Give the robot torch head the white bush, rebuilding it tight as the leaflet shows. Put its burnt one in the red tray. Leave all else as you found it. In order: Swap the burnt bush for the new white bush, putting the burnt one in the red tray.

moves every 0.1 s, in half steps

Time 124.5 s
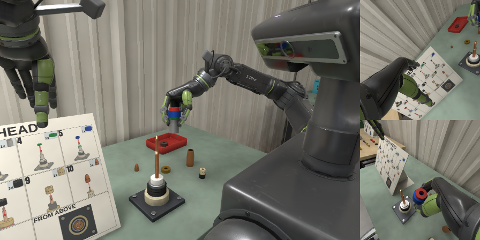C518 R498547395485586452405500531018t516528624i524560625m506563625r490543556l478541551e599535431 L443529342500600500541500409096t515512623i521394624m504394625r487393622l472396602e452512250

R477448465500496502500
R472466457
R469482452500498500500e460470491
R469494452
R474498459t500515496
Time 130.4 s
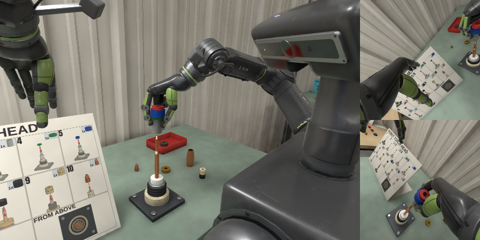C518 R488545381484597483404488526018t514528624i523559625m506563625r490543556l478541551e582520425 L443529342500600500541500409096t515512623i521394624m504394625r487393622l472396602e452512250

R499500496513500494500
R502504498
R504508499
R504510501
R502508502
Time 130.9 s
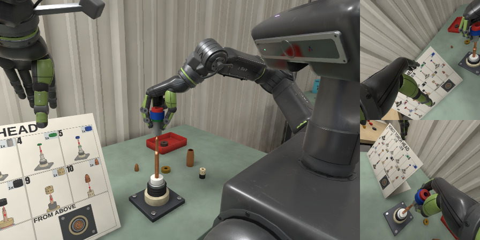C518 R488546381485598488404489526017t514529624i523558625m506563625r490543556l478541551e580518424 L443529342500600500541500409096t515512623i521394624m504394625r487393622l472396602e452512250

R502496500t500514496i500498499
hold
hold
hold
hold
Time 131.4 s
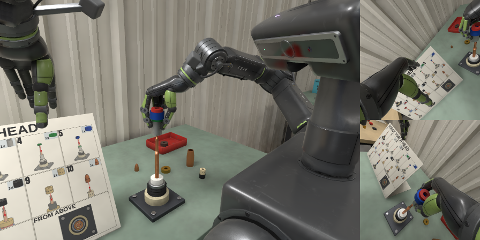C518 R488546381486598488404489526018t514529624i524559625m506563625r490543556l478541551e580518424 L443529342500600500541500409096t515512623i521394624m504394625r487393622l472396602e452512250

hold
R502494500
R502490500
hold
Rt501514496m499488495
hold
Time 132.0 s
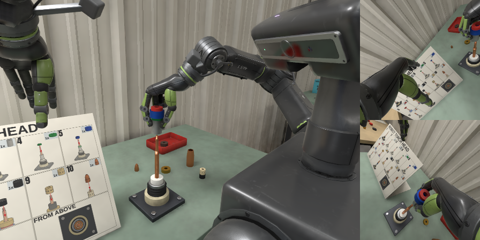C518 R488545381486598488404489526018t515529624i524559625m506563625r490543556l478541551e580518424 L443529342500600500541500409096t515512623i521394624m504394625r487393622l472396602e452512250

hold
R502498500502500500500
hold
R502502500
R502506500
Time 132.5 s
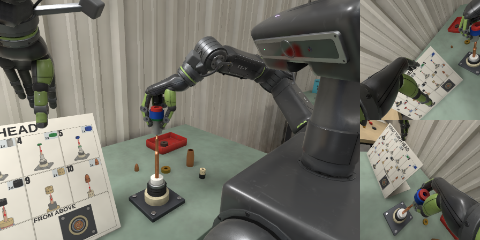C518 R487546381486598489404489526017t515528624i524559625m505563625r490543556l478541551e580518424 L443529342500600500541500409096t515512623i521394624m504394625r487393622l472396602e452512250

R504508501
R504508501
R502512500
R502496500
hold
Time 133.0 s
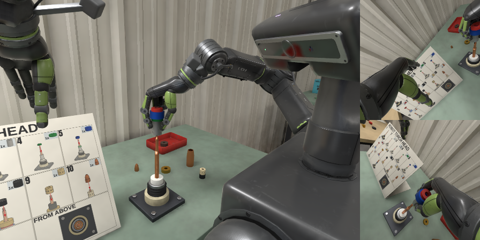C518 R488546381486598488404489526017t516529624i524559624m505563625r490543556l478541551e580518424 L443529342500600500541500409096t515512623i521394624m504394625r487393622l472396602e452512250

hold
hold
hold
hold
R502492500t498513497
R502488500
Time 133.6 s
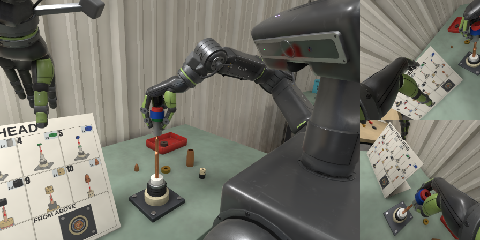C518 R488546381486598488404489526017t516529624i524559624m505563625r490543556l478541551e580518424 L443529342500600500541500409096t515512623i521394624m504394625r487393622l472396602e452512250

hold
hold
hold
R502494500502500498500
R500490500503500496500
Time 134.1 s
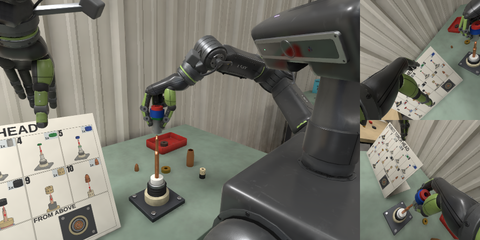C518 R487545381487599489404490526017t515528624i523558624m505563625r490543556l478541551e579517424 L443529342500600500541500409096t515512623i521394624m504394625r487393622l472396602e452512250

R500488500503500496500
R502488500503500496500
R505490505503500496500
R510492511
R517494520
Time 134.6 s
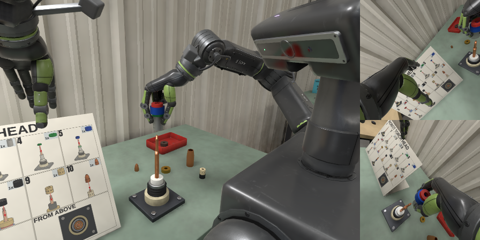C518 R488543383490599492404493525017t515528624i523558624m505563625r490543556l478541551e578516423 L443529342500600500541500409096t515512623i521394624m504394625r487393622l472396602e452512250

R524496529
R529500534
R529502538
R527510537500502498500
R524518531
